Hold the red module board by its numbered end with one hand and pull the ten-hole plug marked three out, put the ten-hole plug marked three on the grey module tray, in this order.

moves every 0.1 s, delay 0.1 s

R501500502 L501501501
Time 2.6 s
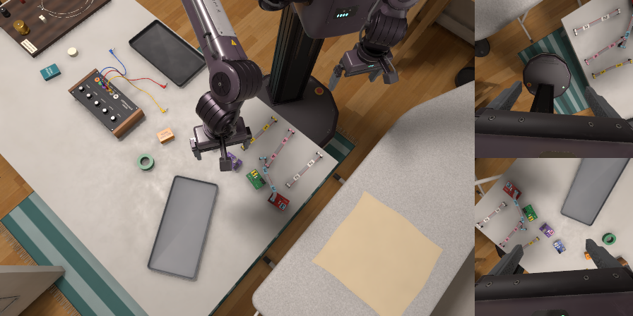C572 R493692318500600500403500476110e474607390 L582695370500600500403500477110e649596397

hold
R499501502
R496501502499501500500
R493502503499503499500
R490503505499503499500
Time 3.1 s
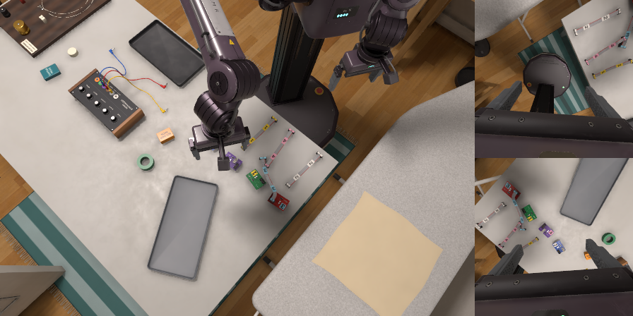C572 R492692319501600500403500477110e473608391 L583695370500600501403500477110e649596397

R488504506498504498500
R487506507498505498500
R487508508499505498500
R487509508499505497500
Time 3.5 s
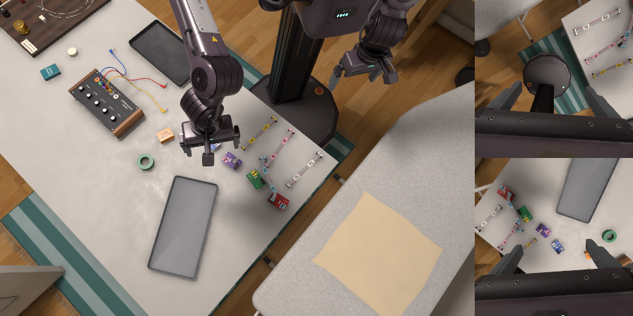C572 R486695321504600497401503484110e469611395 L582695370500600501403500477110e649596397

R487512509498505497500
R489515510498505496500
R491518510499504495500
R495521510499504495500e488519509
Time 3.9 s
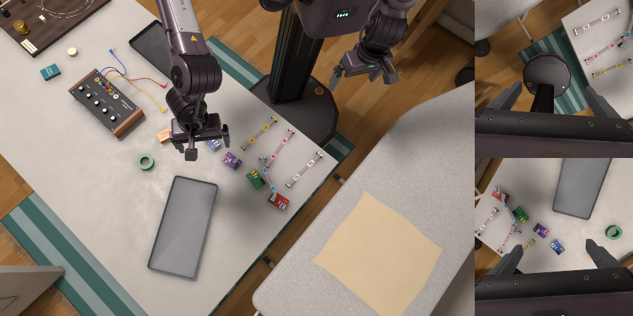C572 R481700324509599494401509491110e463618401 L582695370500600501403500477110e649596397

R500523510500504495500e487523508
R505526510500502494500e488526505
R510527508500501494500e489528502
R516528506500500494500e490530500
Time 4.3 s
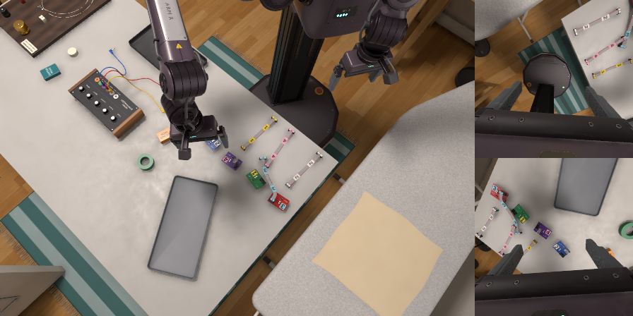C572 R481711328518598494402518496110e457628405 L582695370500600501403500477110e649597397

R522528505500498494500e492532496
R529527503500496494500e494532492
R534525501500495495500e497532487
R538523500500493496500e498529485 L501501502
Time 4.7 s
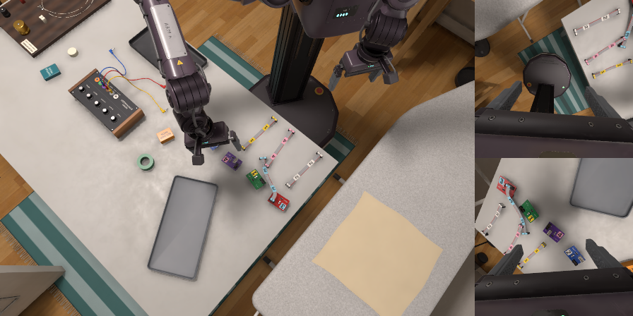C572 R492723329528596495404527492110e453641404 L582695370500600501403500477110e649596397

R541520499499492496500e501527481
R543517499499491497500
R544513498498489499500
R543511498497488500500e509516474 Le499498501
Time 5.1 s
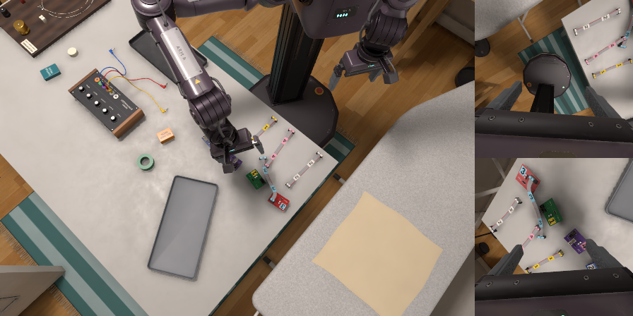C572 R510731328533594498407532479110e454653396 L583695370500600500403500477110e649596397

R541507498496487501500e510511472
R541504497495486503500e513506469
R536503498495487505500e515501469
R530500497494487506500e515496471
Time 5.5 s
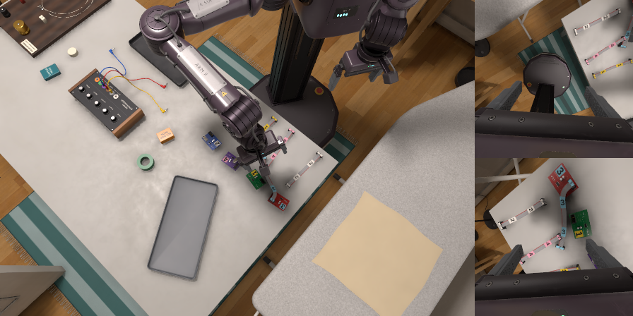C572 R528734326530595499413527459110e459659384 L583695370500600501403500477110e649596397

R526498497494487507500e516492473
R521497496493488508500e516489475
R516496496493489508500e516485478 Le499499501
R512495495493489509500e516483480
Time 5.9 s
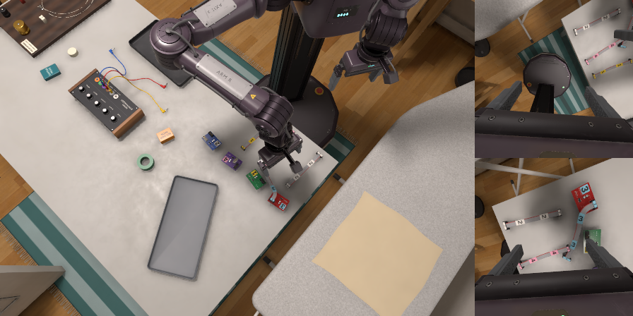C572 R538733324519598494420512441110e465656372 L583695370500600501403500477110e649596397

R508494493492490509500e516481483
R504493492492491509500e515480486
R501492492493493509500e515478488
R499492492493494509500e514479490
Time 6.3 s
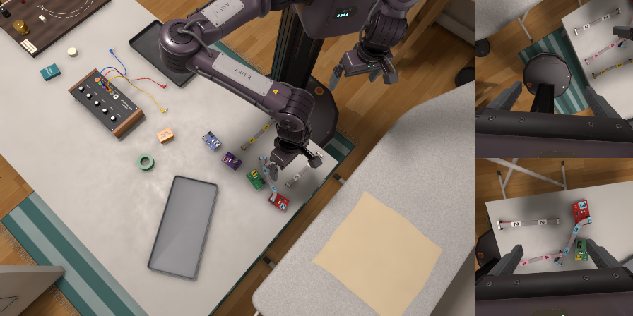C572 R541730320507599485429494429110e472648364 L583695370500600501403500477110e649596397

R497492492493494509500e513481492
R496492492494495508500e512481494
R495492493494496507500e509482497
R495493494495497506500e507486498
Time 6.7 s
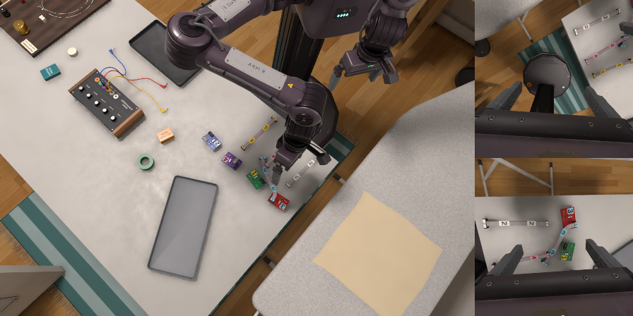C572 R539726316496597476437479425110e477640361 L583695370500600501403500477110e649596397

R496494495496498505500e507489498
R497495496497498505500e506490498
R497496498497499503500e504491500
R499498499498499502500e502495500
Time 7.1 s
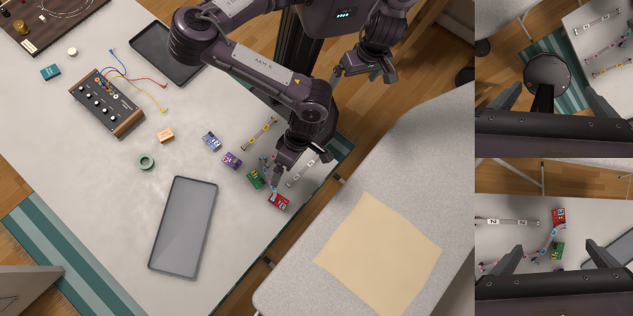C572 R537724314490595470442470424110e480635360 L583695370500600501403500477110e649596397

Re502498499
R500501501
hold
hold
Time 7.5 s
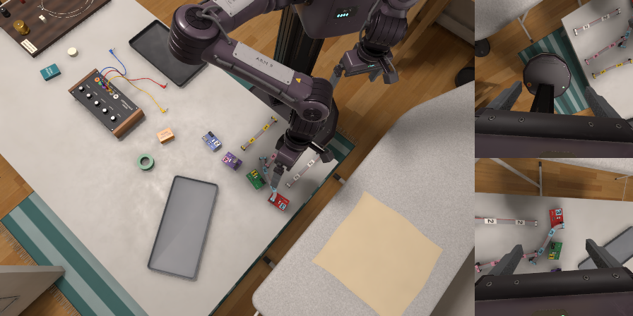C572 R537723313489594469443468424110e481634360 L583695370500600501403500477110e649596397

hold
hold
R501500502
hold
R501501502
R501501502
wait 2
R502504498502500500460
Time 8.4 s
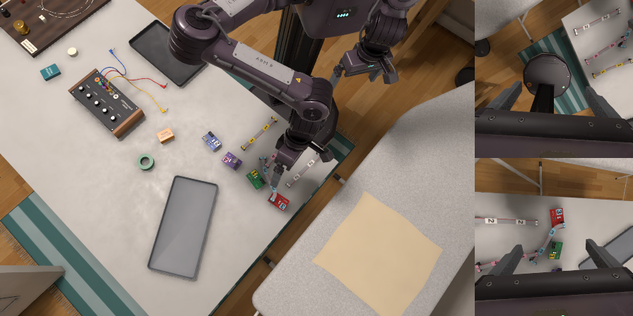C572 R537724314489594469443468424110e481634360 L583695370500600501403500477110e649596397

R502508493505500500460
R503514487509500501460
R505520482512500501500
R505523479514500501462
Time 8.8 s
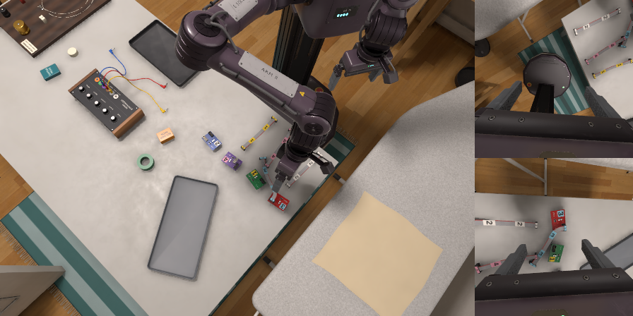C572 R537728309488597479443476421089e484635357 L582695370500600500403500477110e649596397

R504523478515500502500
R504521479515500502500
R504519481513501501500
R503515486509501501500
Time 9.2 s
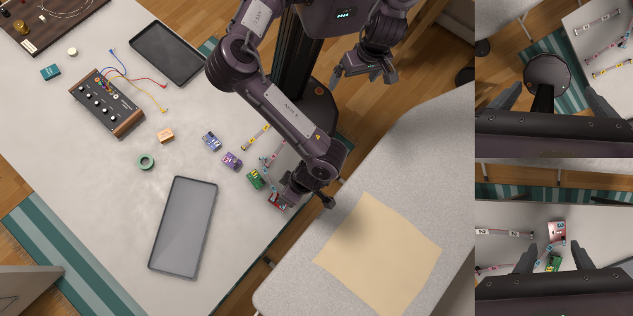C572 R539738299486599503443494418058e500640347 L583695370500600501403500477110e649596397

R502510492506500500500
R502504496
hold
R500500501
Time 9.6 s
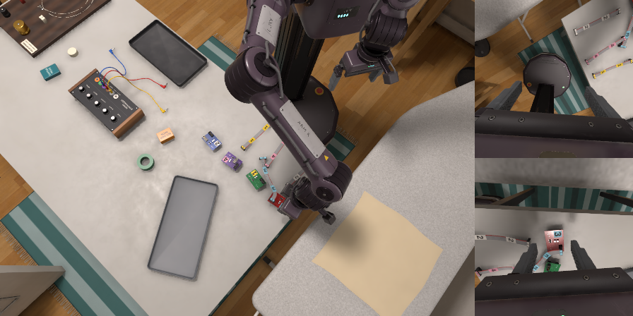C572 R540742295486598511443501418058e510644343 L583695370500600501403500477110e649596397

hold
hold
R501504501
R501508501
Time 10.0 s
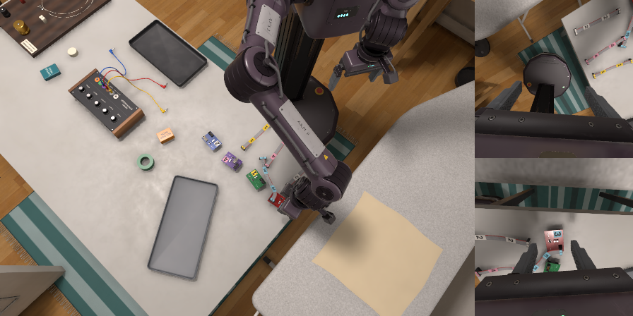C572 R540742295486599510443500418058e510644343 L583695370500600501403500477110e649596397

R501513500
R501517500499499501500e508505498
R502518500e508504498
R502515501
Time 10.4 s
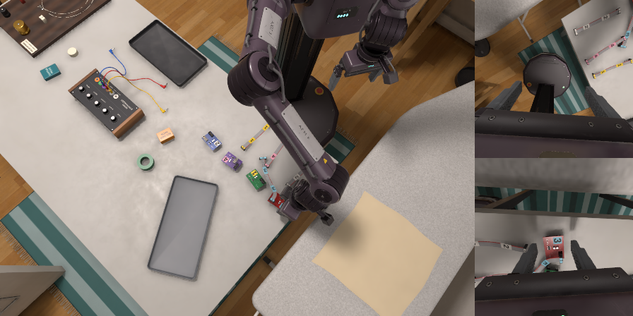C572 R540748295485598510443500418058e511647343 L582695370500600501403500477110e649597397

R500513501
R500512501
R501509501
R501506501
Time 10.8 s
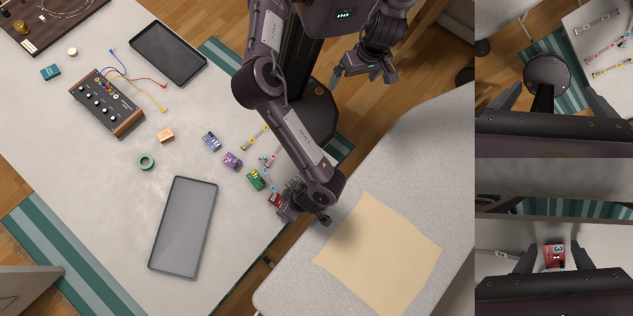C572 R540754295485598510443500418058e513650342 L582695370500600501403500477110e649596397

hold
R500501502
R500500502500500500460
R500500501500500500460
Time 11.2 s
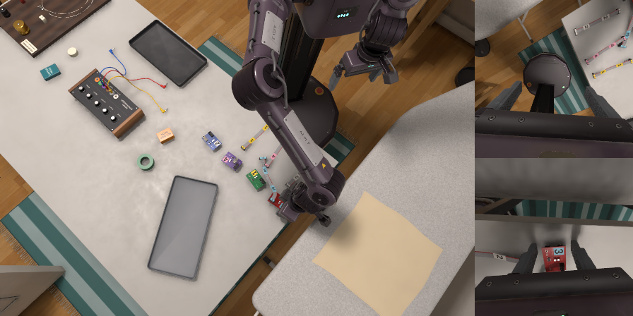C572 R540755295485598509443499418058e514651342 L583695370500600501403500477110e649596397

R500500501500500500460
hold
R501500502500500500460
R501500501500500500460
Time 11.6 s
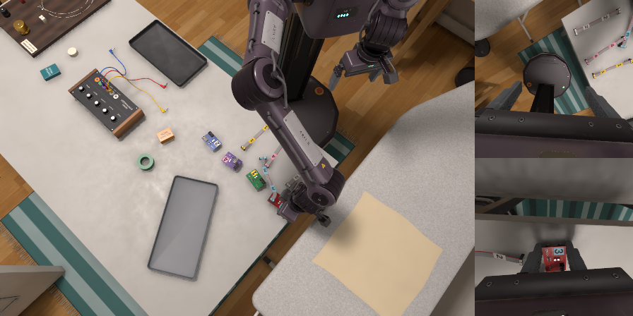C572 R540755295485598510443500418039e513651342 L583695370500600501403500477110e649596397

hold
hold
hold
hold
R500496503499500500500 L501501499499495501460
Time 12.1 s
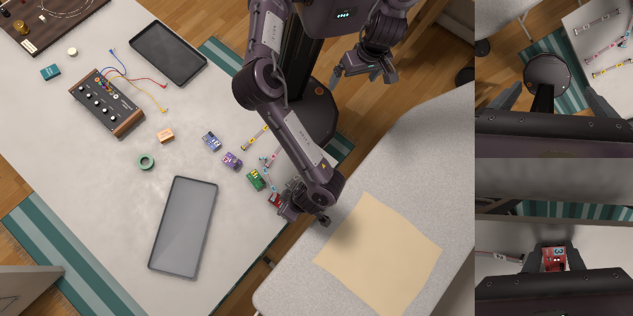C572 R540755295486598510443500418039e514651342 L583695370500600501403500477110e649596397

R500489504497500500500 L501502496499489503460
R499479507494500500500 L501502493499481506460
R498471512491500499500 L501503490498473508500
R498465518487500499500 L501503487498466510460
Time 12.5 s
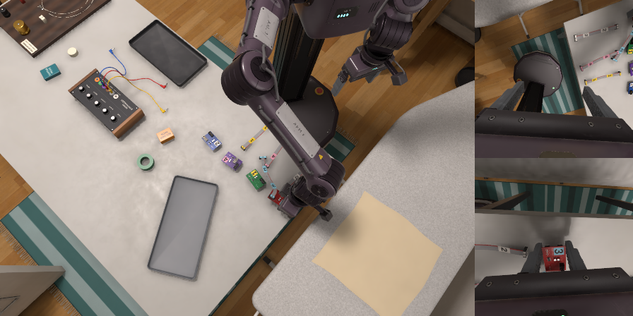C572 R540748297486599503443494418039e508647343 L583696367494600499411494455096e652598396

R497463523485500499500e460474521 L501503484498461511460
R497464526485500498500 L502503483500460512460
R496466528485500499500 L502503483503460513460
R497465526485500499500 L501503483505461515460
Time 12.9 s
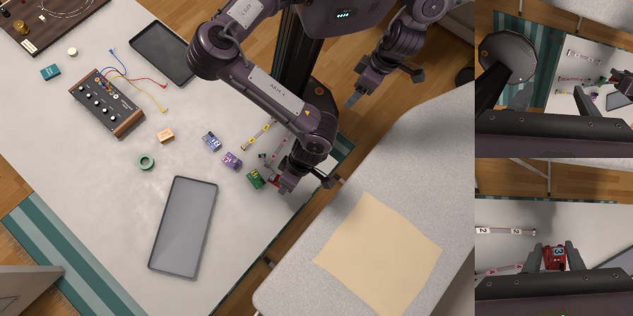C572 R538732307488597480443477421039e490637353 L583697359480598491453482414066e663606393

R498465524487498499500 L501503483507461516467e525520499
R502471520490493501500 L502503484509462516500
R508479516494486504500 L501503484511463516500
R514490513500478506500 L501503484514464517500
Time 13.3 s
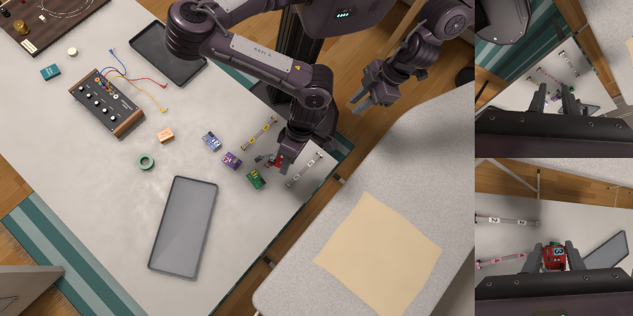C572 R538717316491592461449462423039e479633362 L583698352464592486514490401026e674616391

R519498511504473508500e507491497 L502503484517465518500
R521502511505471509500e511490494 L502502484519466517500
R521502512505470509500e512491494 L502502484520467516500
R520502512505469508500e514493494 L501502486522469516500
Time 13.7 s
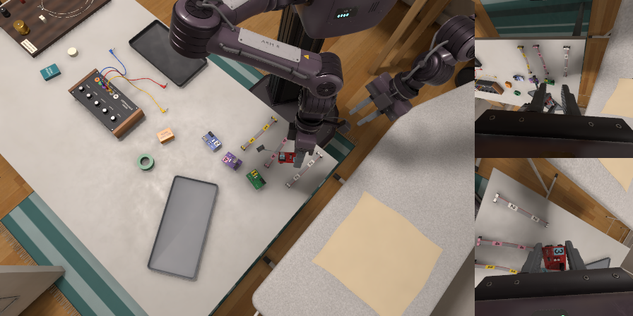C572 R546716321495593463490463408039e481630361 L583699344449585487561525425026e683628391

R518502512505472508500e513493494 L501502487523472515500
R512502508503483505500e509496495 L501501492515483509500
R504501503501494501500e504498499
hold
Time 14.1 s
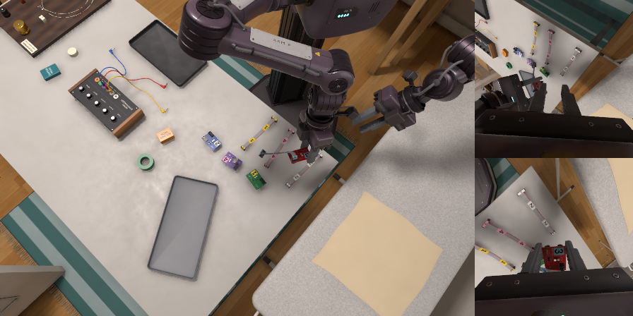C572 R553717324498595468524469408039e486628358 L584699338438578490574553458026e687638391

L499501502
hold
hold
R501501500 L501502502
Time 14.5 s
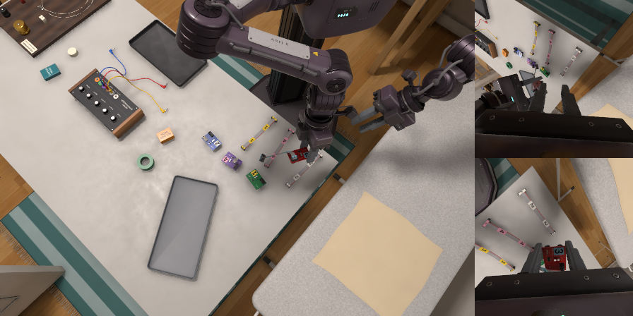C572 R553717324499595468524469408039e485628359 L583699339439578490574553458026e687637391

hold
hold
hold
hold
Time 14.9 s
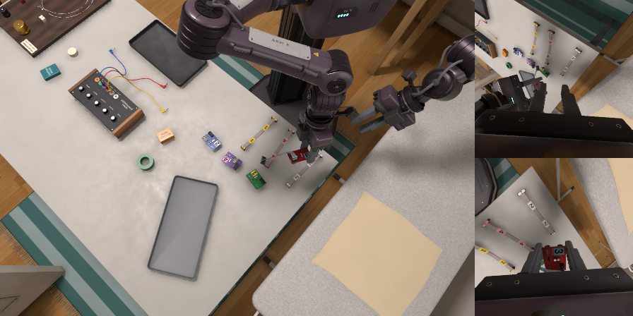C572 R553717324499595468524469408039e486628359 L584699339439578490574553458026e687638391

hold
R502501501500498501500 L501501500502498501500
R509501505502487504500 L501501495513488506500
R516502510504475508500 L501502488524478511500
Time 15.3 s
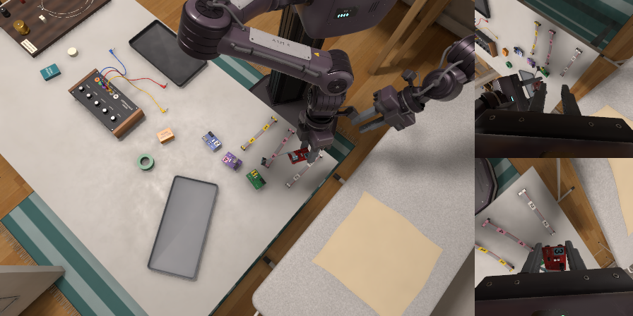C572 R553717325499595468528470409039e486628358 L584699339438578491574555463026e687638391

R520502512505470509500 L502503485530474512500
R520502512506470509500e521490493 L503502486532475511500
R519502512506470509500e523490493 L502502487534477509500
R519502512505470508500e524490494 L501502487535478508500
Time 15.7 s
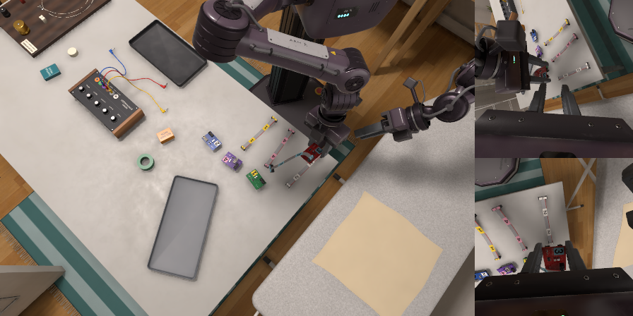C572 R562717329498597476569484429039e494625355 L584700332427569500567571522026e688647389

R518502512505471508500 L502502486536479506500
R516502511504473507500 L502502487537480504500
R512502508503479505500 L502502487538482502500
R507501505502487504500 L501503488537484501500
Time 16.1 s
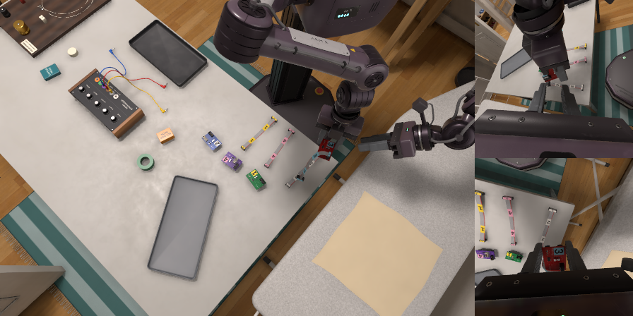C572 R570718334496598482593497464039e504622352 L585701325420559512546546576026e683654384

R503500503501494502500 L497503490532487500500
L494506494526490499500
L489508499517493499500
L485510502509496500500
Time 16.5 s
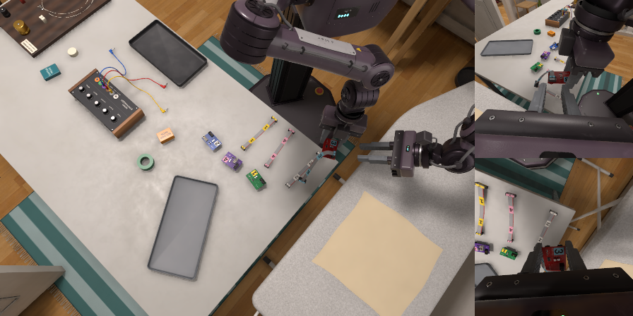C572 R571718334495598483596500472039e507621351 L584703321417551523530506595026e673658377

L484511504504498500500
L485510505
R500501501 L489507505
L493504504
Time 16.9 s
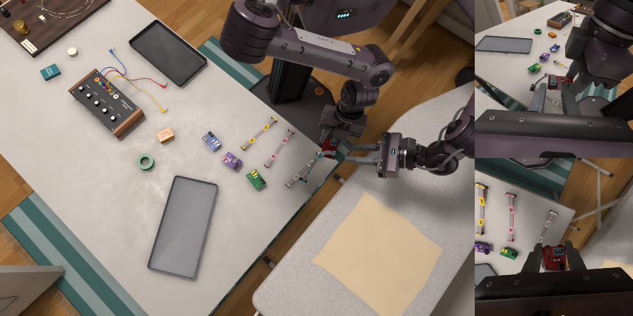C572 R571718334495598483596500472039e507621351 L577707322417550524528500596026e669662376

hold
L499502502
hold
hold
